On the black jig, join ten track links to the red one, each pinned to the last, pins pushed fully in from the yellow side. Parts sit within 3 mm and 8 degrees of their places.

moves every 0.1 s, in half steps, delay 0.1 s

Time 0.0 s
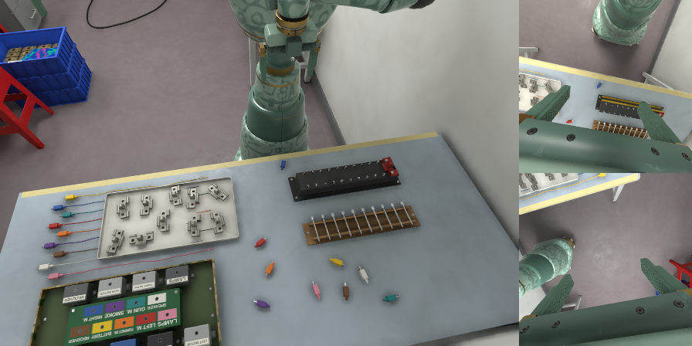C558 R358589414500600501401500484110e427550396 L517620398500600500599500516110e587573415

hold
B501499501
B505496505
R500500500 L500500500 B510492510
B514489515
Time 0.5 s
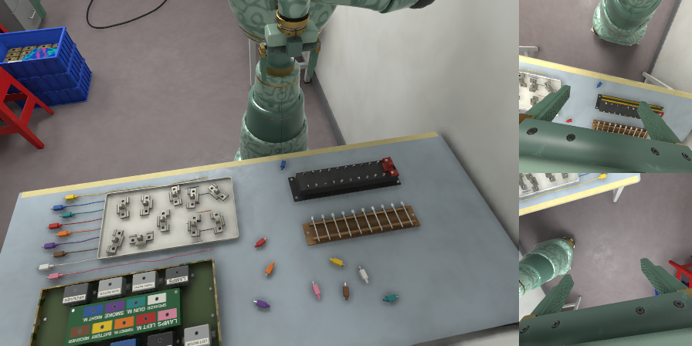C558 R358589410499600500402499483110e427550392 L517620396500600500598500518110e587573414

B518486520
B521483524
B524481526
B527479529
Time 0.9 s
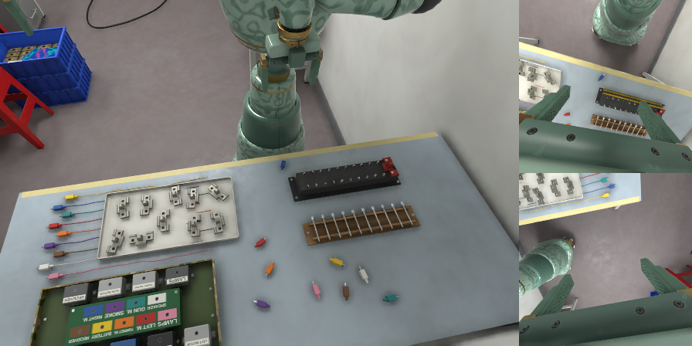C558 R358589388499600500403500476110e428550376 L517620386500600500597500524110e586573408

B528478530
B529478531
B529478531
B527479529
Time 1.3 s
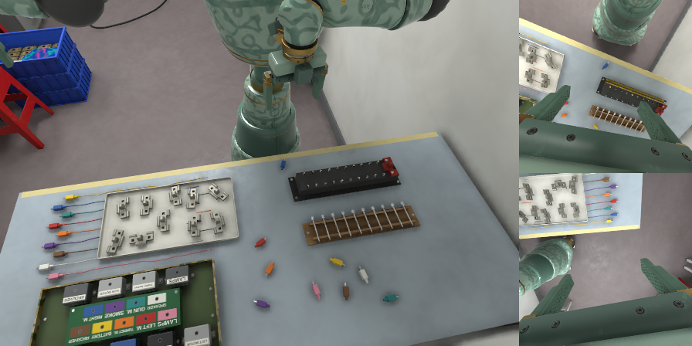C558 R361589359499600501406500467110e432550353 L519620372500600500594500534110e586573401

B525480527
B523482525
B520485521
B515488517
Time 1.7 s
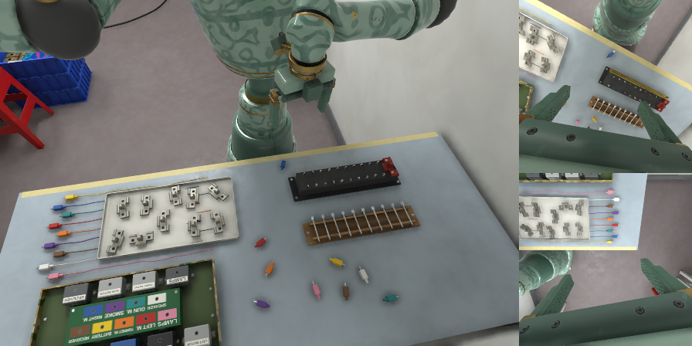C558 R365590336499600501409500460110e436550336 L522620361500600501591500541110e586573395

B511491513
B507495507
hold
hold
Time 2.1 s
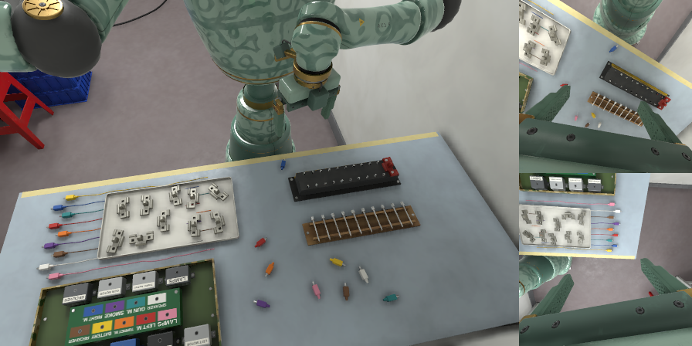C558 R367590328499600501410500457110e438550330 L523620357500600501590500543110e586573393

hold
hold
hold
hold
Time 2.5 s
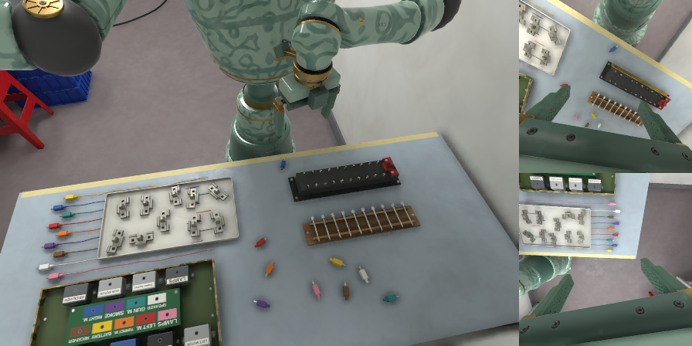C558 R367589329499600500410500457110e438550330 L523620357500600500590500543110e586573393

hold
R500498502502496500500
R499498504503492503500
R497498503507486504500
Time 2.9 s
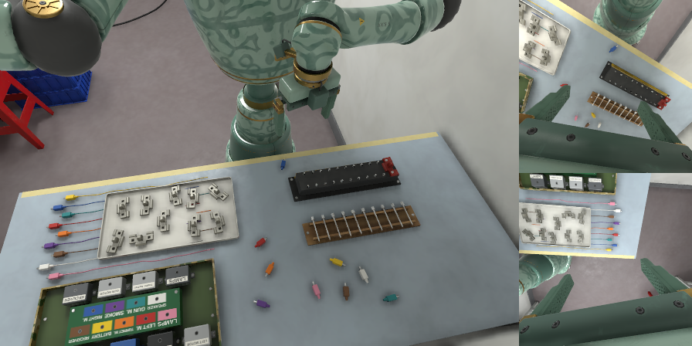C558 R367589329499600502411499455110e438550330 L523620357500600500590500543110e586573393

R497498503509480504500e504512501
R497496505511476505500
R496494507515470506500e506516501
R496494509519464507500e508522502
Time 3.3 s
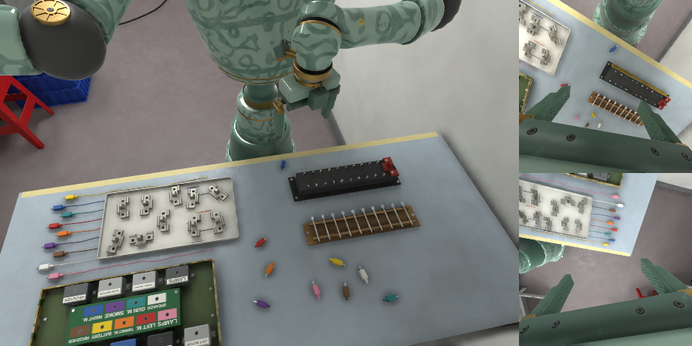C558 R366589330494599510421501439110e439552330 L523620357500600500590500543110e586573393

R494494509521460507500e508522502
R494492509525456506500e510522502
R494488509530452505500e510524502
R492488506532448504500e514524503
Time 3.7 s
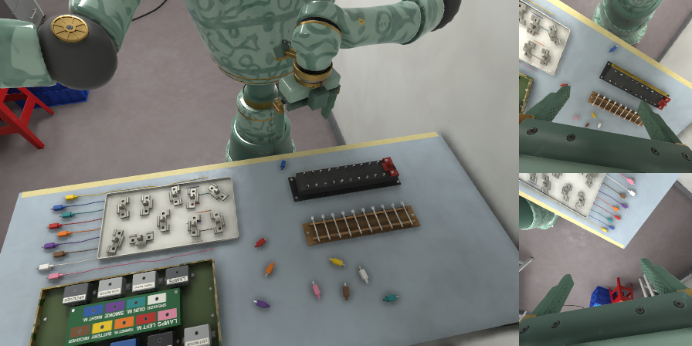C558 R365587331483595525445512417110e441557331 L523620357500600500590500543110e586573393

R492486506536444503500e511530505
R495484505543442501500e513534507
R495482505548440500500e512538509
R493480502554438497500e512540511
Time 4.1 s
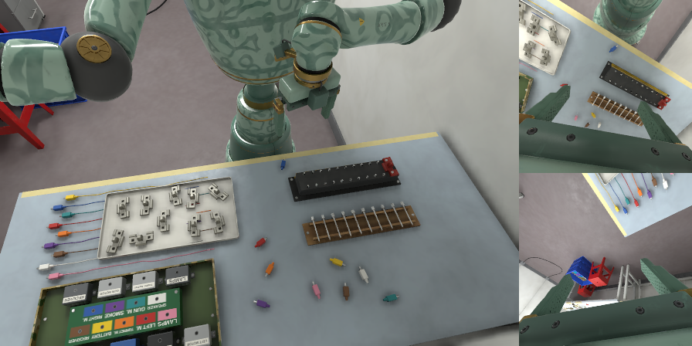C558 R363584332470586541479536409110e443562332 L523620357500600500590500543110e586573393

R495476503562438493500e511540513
R495470503570440491500e509542515
R495464505581444490500e506548518
R496454507595450491500e500558525
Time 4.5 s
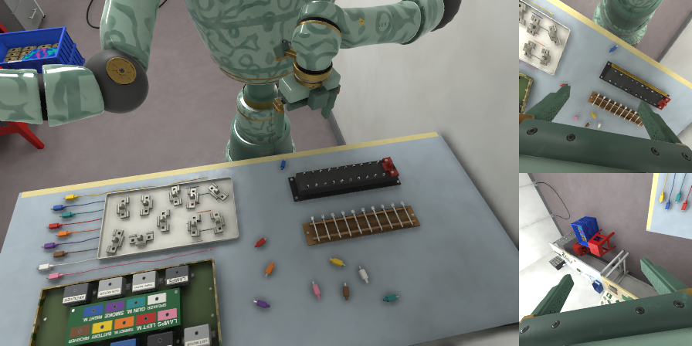C558 R362577333447557563524581446110e445574336 L523620357500600500590500543110e586573393

R495432511613462496500e489566534
R500402516630484508500e472572544
R511376513631508529500e453572554
R533368498617526551500e438562558
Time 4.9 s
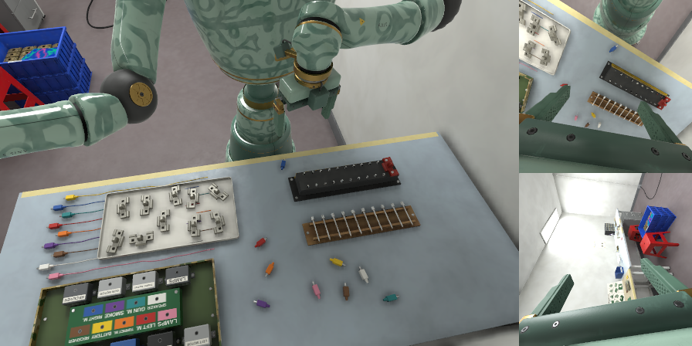C558 R362560335436497577525593525110e443585342 L523620357500600500590500543110e586573393

R560374474604534568500e426552562
R586396448597534581500
R607430422591534589500
R624476404587532595500
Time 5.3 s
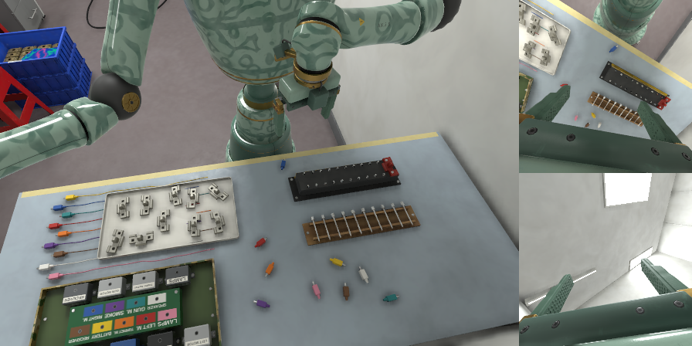C558 R381534324488412546498547588110e424598358 L523620357500600500590500543110e586573393

R631530393584530598500
R629586391582528606500e417496567
R622638401577520610500e421484560
R617674422570508613500e428476548
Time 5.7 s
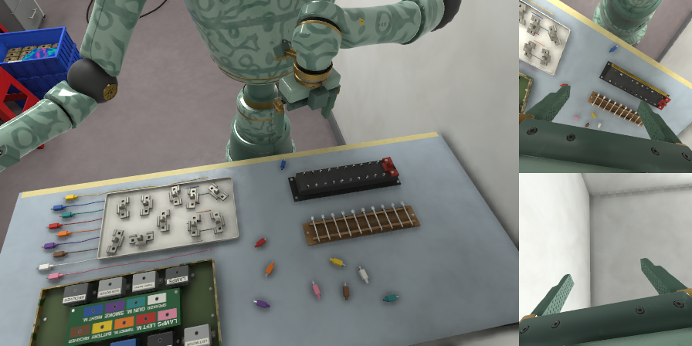C558 R409551300561422487506487599110e408598372 L523620357500600500590500543110e586573393

R626688450562490619500e440466526
R645658481550466612500e459456492
R660590506533450591500e481454460
R661528523519444571500e498454442
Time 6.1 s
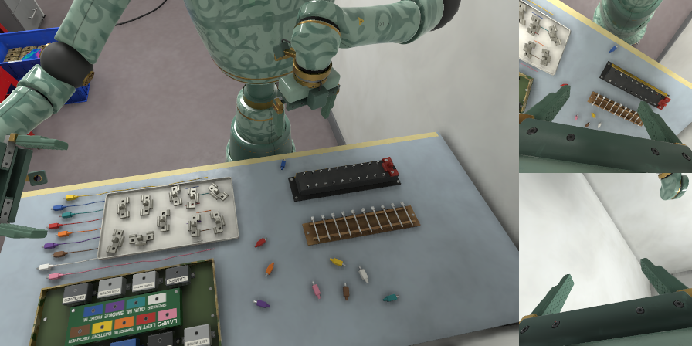C558 R440584295599494489508460591110e399591371 L523620357500600500590500543110e586573393

R649494538512446559500
R628486549508454556500
R603488557507460555500
R580496560504466557500
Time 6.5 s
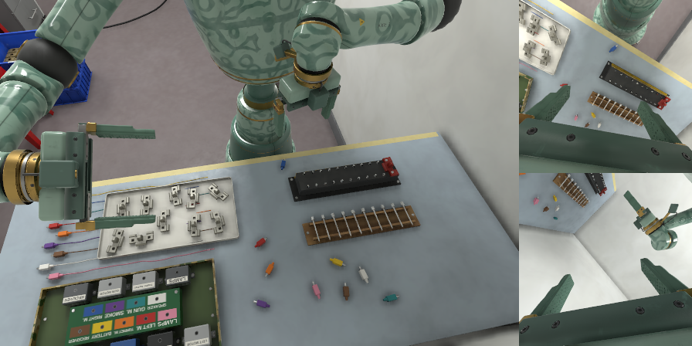C558 R469584305590536525494454589110e401581359 L523620357500600500590500543110e586573393

R559506559502472558500e505444458
R538512555498480557500e498442467
R517516554496486557500e496446474
R502520550494490554500e495446478
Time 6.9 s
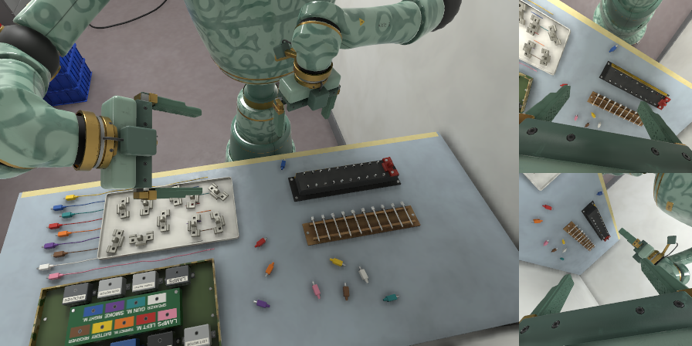C558 R478588317561569537499453588110e401569352 L523620357500600501590500543110e586573393

R491522545493494552500e494448484
R479524540491498551500e492452490
R470524536490500547500e491456494
R465522532491504543500e488462499
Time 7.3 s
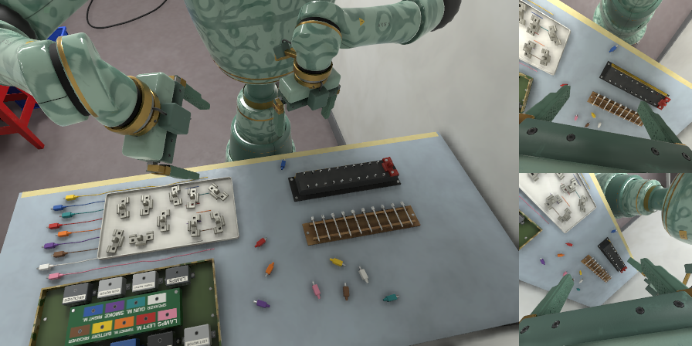C558 R474594326530590533513462591110e400559349 L523620357500600501590500543110e586573393

R459520531490506539500e487466503
R458518528489506536500e486466505
R458518526490506532500e488470505
R459516525491506529500e490472506
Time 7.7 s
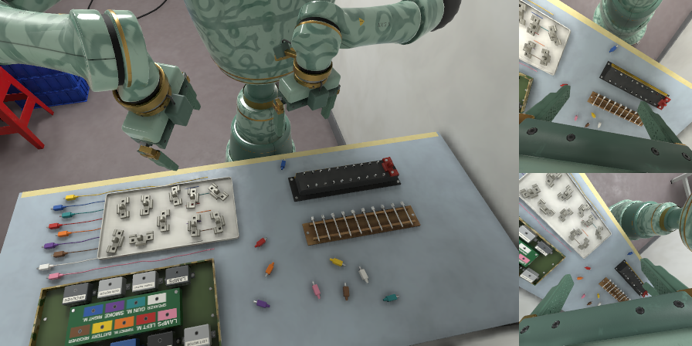C558 R465598332505597524527475593110e397551350 L523620357500600500590500543110e586573393

R459514525491506527500e488474507
R461510523492508523500e487480509
R465508522493508521500e487484509
R467508523493506519500e487484509
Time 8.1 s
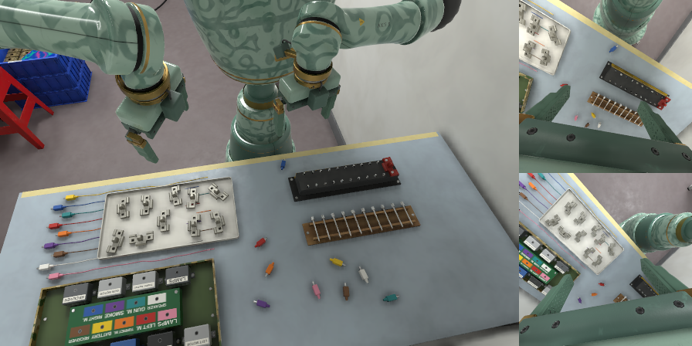C558 R457601336490598519535485593110e395548352 L523620357500600500590500543110e586573393

R470508521494506515500e489486510
R473506518495506513500
R477504517495504511500
R481504516496504509500
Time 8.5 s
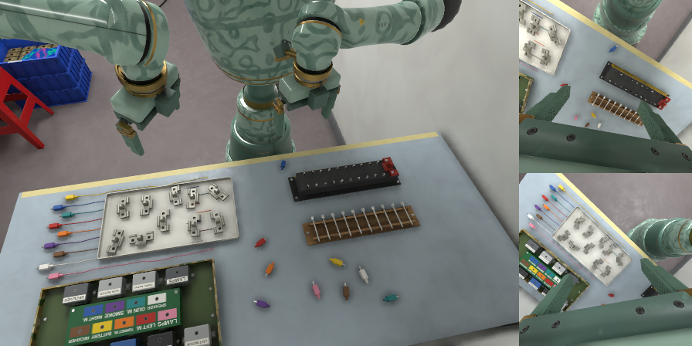C558 R450603341479597514540495591110e392545354 L523620357500600500590500543110e586573393

R486504513496504507500e495492505
R489502510497502505500
R492502508497502503500
R494502507
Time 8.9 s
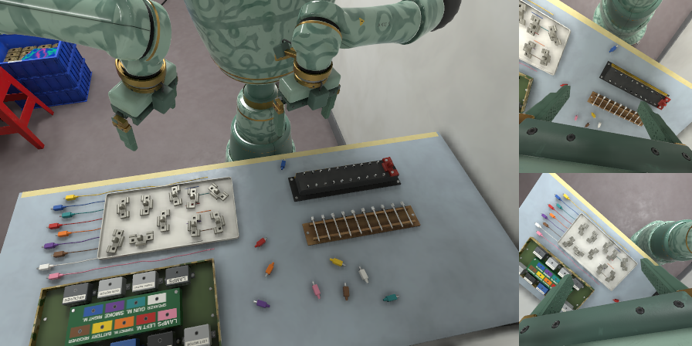C558 R447604343476596512542500591110e391544356 L523620357500600500590500543110e586573393

R497500503500502502500
hold
hold
R508518502499492498460 L521508497500508500460
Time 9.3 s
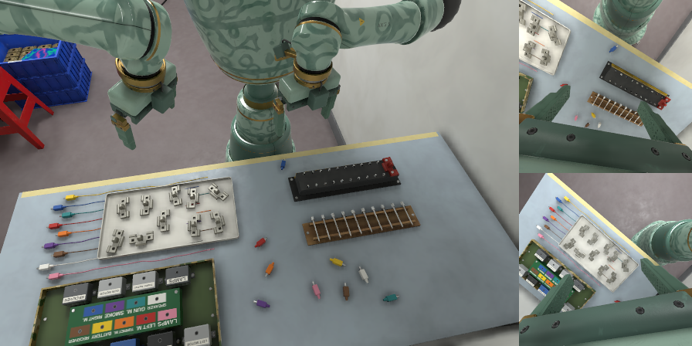C558 R447604343475596512543500590110e391544356 L523620357500600500590500543110e586573393

R516540504498482493460 L545516493500520500460
R524556504495462486460 L565524488500548500460
R528562503493444478460 L575528488500578500460e534538538
R530564505494438474464 L573526488500592500460e527540540
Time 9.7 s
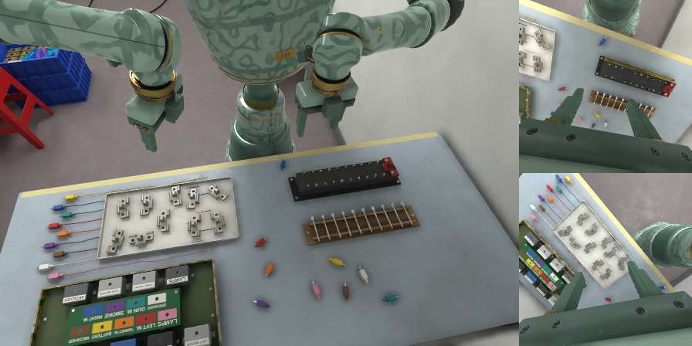C558 R452615344483599503518500598062e391547356 L536625355500600501600500509070e593578399

R529566507499436473500 L569526489499596498460e522534536
R529564507503436472500 L567526488499598498464e520530534
R529564509505436472500 L565524488500598500500e517528531
R528562511506436475500 L567524488500598500500e513524530
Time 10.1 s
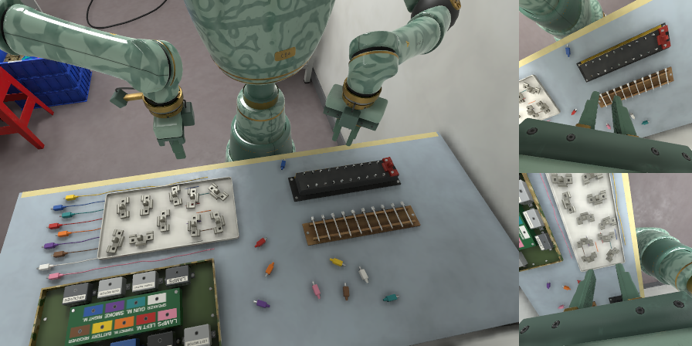C558 R458629346503600502470499595034e389550358 L551630352500600500580501440017e597586407

R530562514510434476500 L567524488500600498500e513520528
R528564513514436477500 L567524488499598498500
R525562515516442479500e527518474 L567526488498598500500
R522552512512460486500e529520474 L565524488500598500500
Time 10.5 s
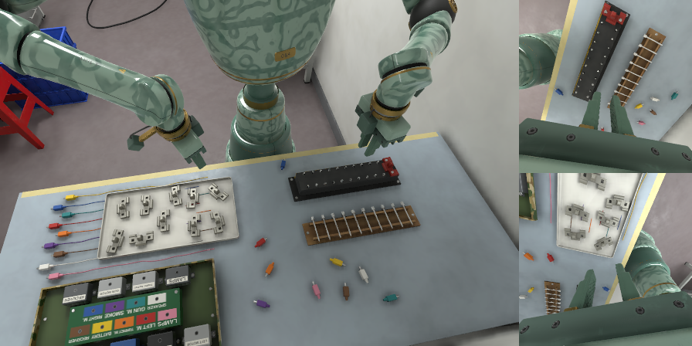C558 R464643350516597517430499571034e394554354 L565636349500600500518500402017e600589413

R517540506506478493500e523520481 L567524488500598500500
R509522506503492497500 L565524490500598500500
R503506503500498498500 L565522490498598500500
L565522488498598500500
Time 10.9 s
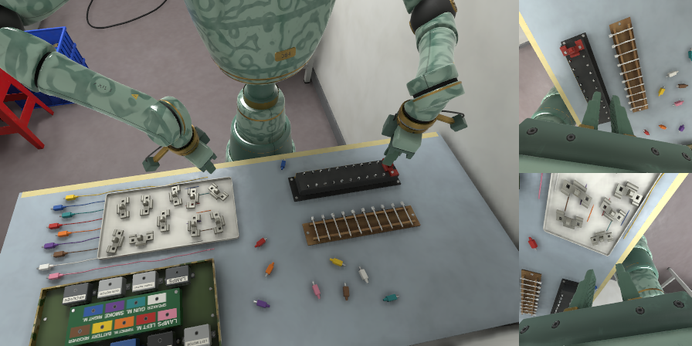C558 R467649351517596521423500563034e397557351 L580642347499600501446500416017e602590415

L567524488498598500500
L571526487498596500500
L572526485499586498500
L563522487499558498500
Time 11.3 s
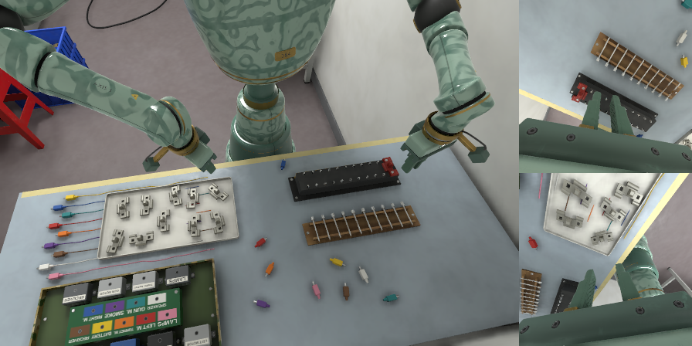C558 R467649351518596521423500564034e397557351 L596648344500600501405500470017e604588415

L548516492500528500500
L526508496500510500500
hold
L500498500498500500500
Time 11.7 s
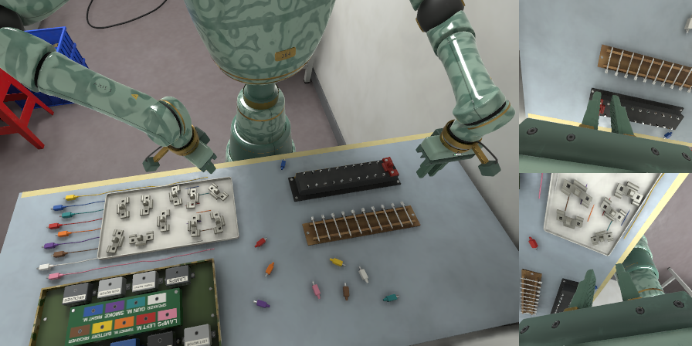C558 R467649351518596521423500564034e397557351 L602650342500600501402500483017e604587414

hold
L500500502
R500508500e497514503 L500510502e500510500
R498522501e494534507 L500524500e500526498
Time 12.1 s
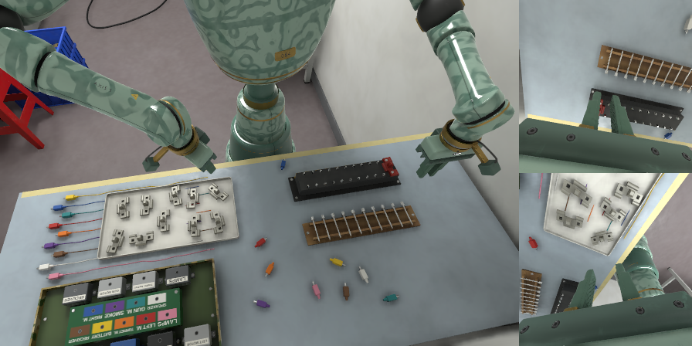C558 R467650350518596521423500564034e397558351 L602651343500600500402500483017e604588415

R498536501e494550507 L498538500e502540499
R500548500e497556505 L498548500e502546499
R500550502e500556502 L500550500e502546499
R500546502e500552502 L502546500e504544499
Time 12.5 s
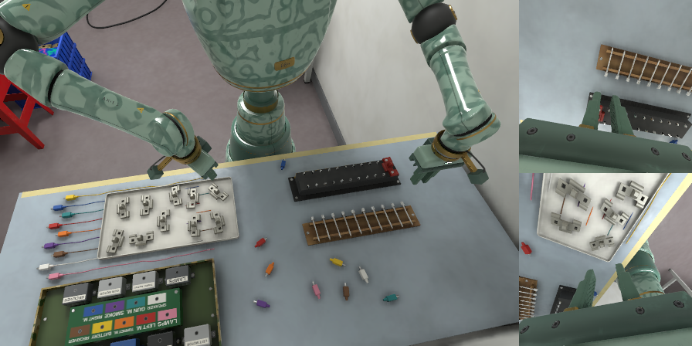C558 R467660351517596521423500564034e396570353 L602661342500600500402500483017e604598414

R500540500500500500500e498548501 L500540502500500500500e506542500
R500536500e498546501 L500536502e506542500
R500538500e498544501 L500536500e506542500
R500538502e498546501 L500538500e509540498
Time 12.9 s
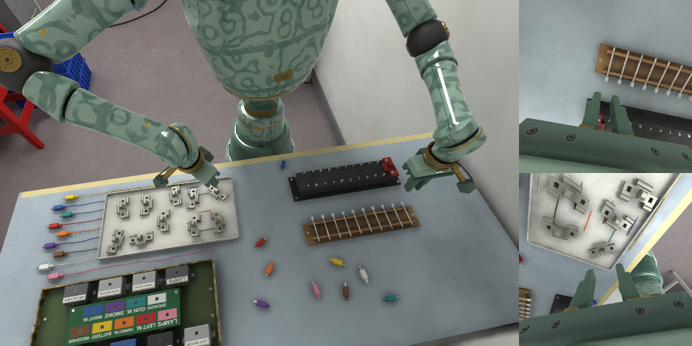C558 R467668350518596521423500564034e395580353 L602670342500600500402500482017e606607414

R500538502e498546501 L500536500e511540499
R500530500e495542503 L500530500e513540499
R500520500e493534502 L500518500e515532500
R500506502e497518503 Le508512500
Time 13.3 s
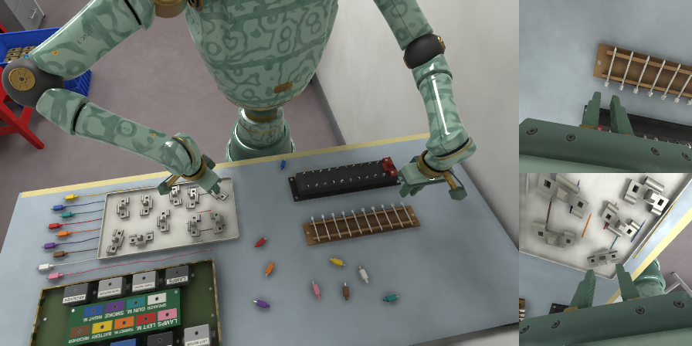C558 R467675350517596521423500564034e394589354 L602677342500600500402500483017e609615414

hold
L500498502
hold
hold
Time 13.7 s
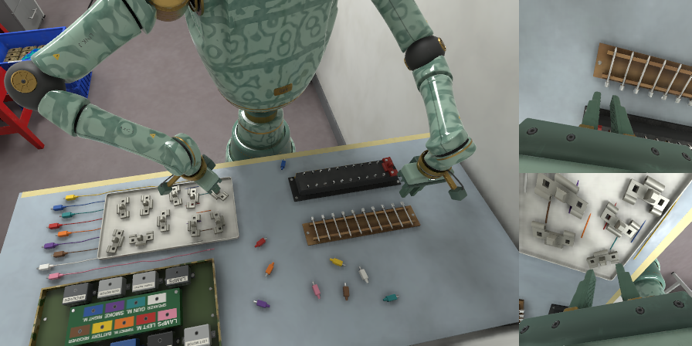C558 R467675351518596521423500564034e394589354 L602676342500600500402500483017e609615414

R509514504 L500518500
R515528508 L498534500
R513536507 L499542498
R505538503 L500540498
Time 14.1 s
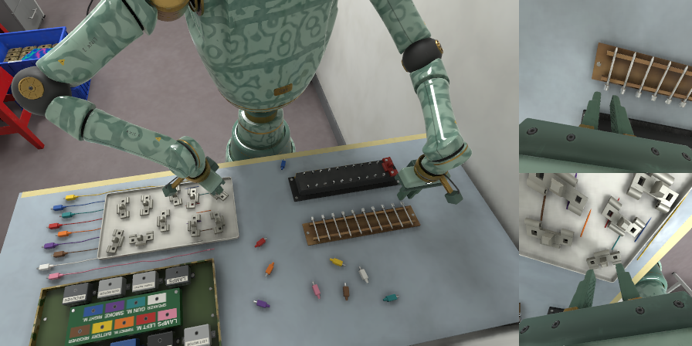C558 R469680352518596521423500564034e396593353 L602682342500600501402500483017e606617413

R502534500 L500532500
R500524500500498500500 L500524500
R500512502 L500514500
hold
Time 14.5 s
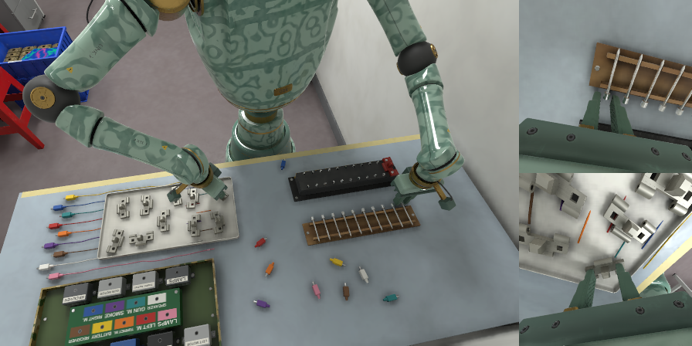C558 R469686352517596522422500563034e398596353 L602688342500600500402500483017e604618413

hold
R500500500500500500466 L500498502498500500483
hold
L500500502500500500500
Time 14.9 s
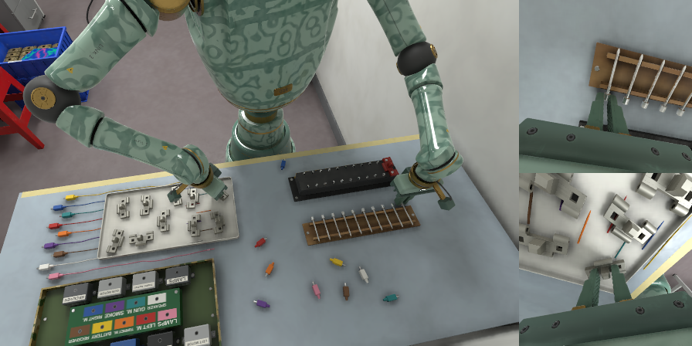C558 R469686352517596522422500563011e398596353 L602688342500600500402500483008e605618413

hold
R500496502 L500498500
R500478502 L500484500
R502452500500502500500 L500466500
R516426502 L501444502
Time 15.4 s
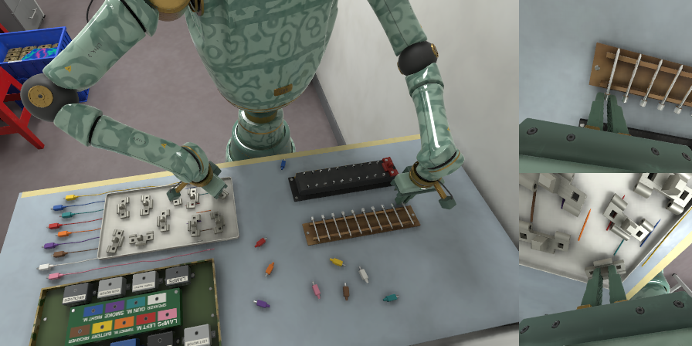C558 R469681352518596521423500563011e397594353 L602684342500600500402500483008e606617414

R536414505500504500500 L509430504
R572438510500510500500 L539438518
R606472513500516500500 L569460536
R622490515500520500500 L586480545
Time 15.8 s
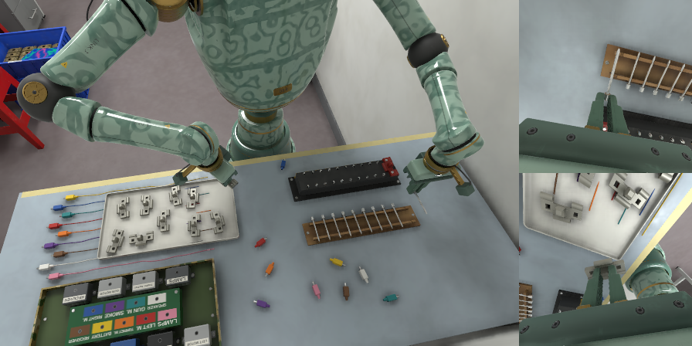C558 R484668354519596520427500569011e404596347 L610672346500600500402500483008e614613419

R624496515500524500500 L584494542
R624500515500524498500 L563498535
R622500515499524498500 L544500524
R620500514498524500500 L522500512
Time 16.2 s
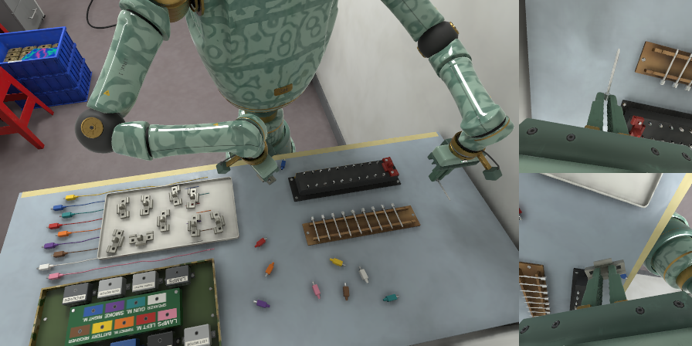C558 R511668357522596517441499581011e427609340 L625671353500600500402500483008e619611425

R622500517498522500500
R622498517499522498500
R620498514499524498500e615514503
R620500514499524498500e618488497
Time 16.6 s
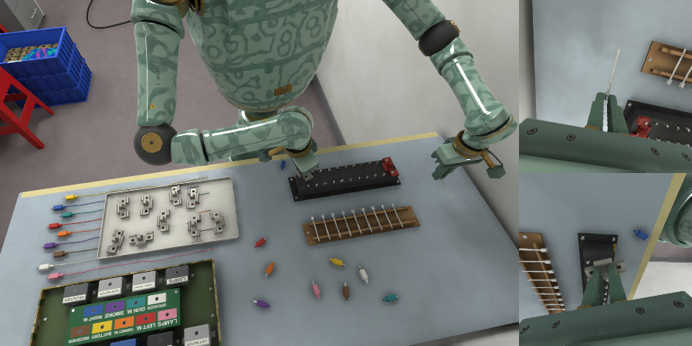C558 R538668360524596512456499590011e453615339 L625671354500600500402500483008e620611426

R620500514499522498500e620472500
R621498512499522498500e619476512
R621498512499524498500e616476523
R621498512499522498500e614476539
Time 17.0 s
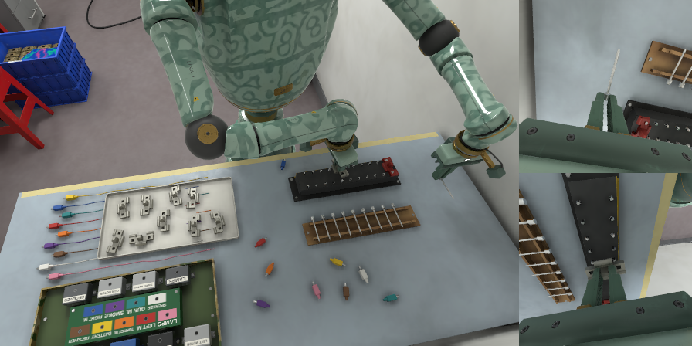C558 R564668364526596508473499596011e480609342 L625672354500600500402500483008e620611426

R618498514499518498500e611470549
R612502514499512498500
R601508509499506498500
R566520507
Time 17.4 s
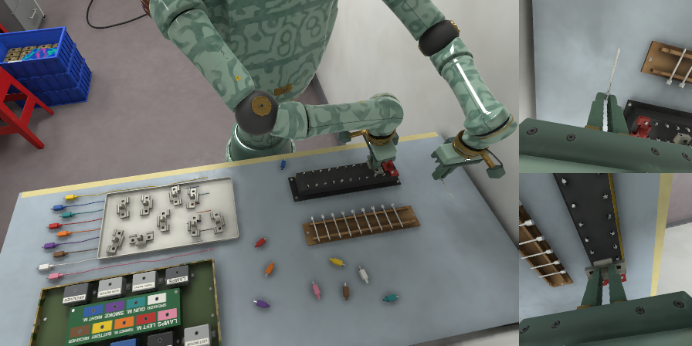C558 R587668367526596505482499598011e499605351 L625671354500600500402500483008e620611426

R532530504
R511522499
R501508496500500500500
hold
